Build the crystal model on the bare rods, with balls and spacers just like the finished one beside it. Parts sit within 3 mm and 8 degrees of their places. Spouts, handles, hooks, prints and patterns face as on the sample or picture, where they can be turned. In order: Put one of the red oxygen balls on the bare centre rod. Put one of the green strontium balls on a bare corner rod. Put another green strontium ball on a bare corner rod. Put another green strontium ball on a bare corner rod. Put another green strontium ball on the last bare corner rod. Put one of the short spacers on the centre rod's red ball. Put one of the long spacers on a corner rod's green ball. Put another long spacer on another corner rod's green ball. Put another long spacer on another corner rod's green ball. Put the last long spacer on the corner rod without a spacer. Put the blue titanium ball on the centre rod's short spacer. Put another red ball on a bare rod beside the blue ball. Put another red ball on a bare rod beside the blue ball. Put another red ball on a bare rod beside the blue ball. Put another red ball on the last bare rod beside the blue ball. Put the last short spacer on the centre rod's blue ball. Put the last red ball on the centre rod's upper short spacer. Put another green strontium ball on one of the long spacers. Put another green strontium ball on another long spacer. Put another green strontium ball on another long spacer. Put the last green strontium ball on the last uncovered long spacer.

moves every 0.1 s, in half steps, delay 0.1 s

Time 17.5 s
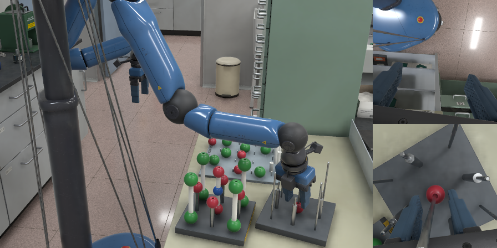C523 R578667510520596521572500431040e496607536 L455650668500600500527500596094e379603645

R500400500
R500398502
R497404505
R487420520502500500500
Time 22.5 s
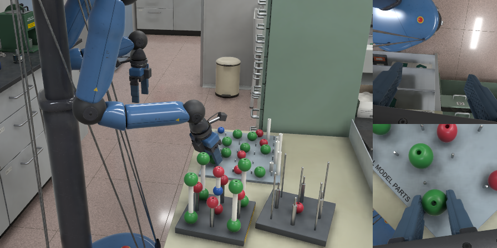C523 R525677587532590529567500426035e430613549 L455650668500600500527500596094e379603645

R511426488500512500500
R521416474500516500500
R534414459500522500500
R548424446500524500500
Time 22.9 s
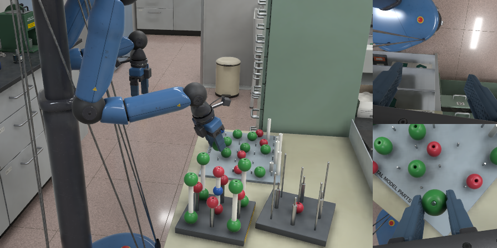C523 R529660583536590526559500419035e430613550 L455650668500600500527500596094e379603645

R556438435500526500500
R562450428500528500500
R566460423498528500500
R568468422498528500500
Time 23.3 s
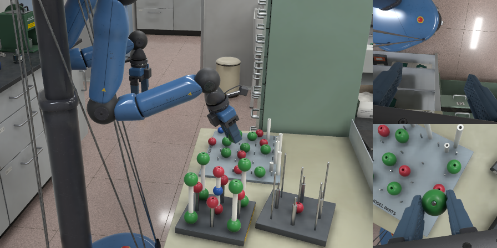C523 R542647568540590519542500409035e439616556 L455650668500600500527500596094e379603645

R568476420500528502500
R569478418500528500500
R568478420498526500500
R568480422498524500500
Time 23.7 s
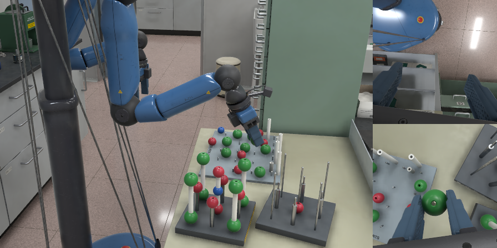C523 R557641550543590510521501402035e456618557 L455650668500600500527500596094e379603645

R563480426498522500500
R552482438500516500500
R541486450500512500500
R529490466498508500500
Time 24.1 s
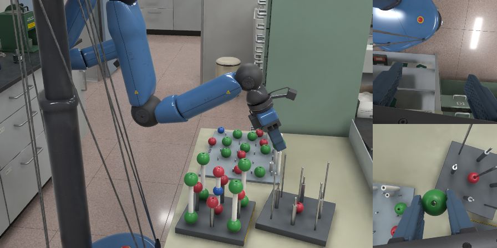C523 R570637535543590504507501400035e472617553 L455650668500600500527500596094e379603645

R517494481498504500500
R506496491
hold
hold
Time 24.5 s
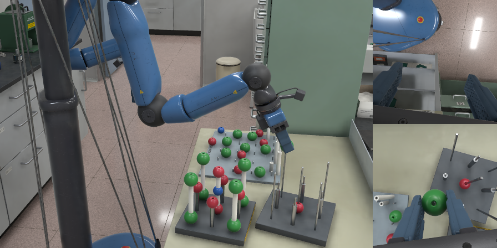C523 R573636531544590502504500400035e477616551 L455650668500600500527500596094e379603645

hold
R500506502
R499514504
R500514502
R500514500
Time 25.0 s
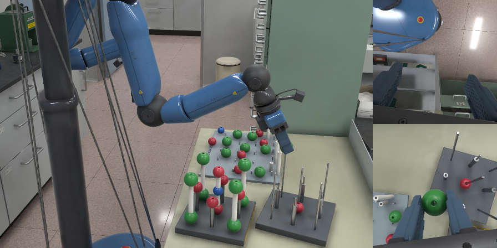C523 R573638531544590502504500400035e476616551 L455650668500600500527500596094e379603645

R498518500
R498530501
R500540500
R500550500
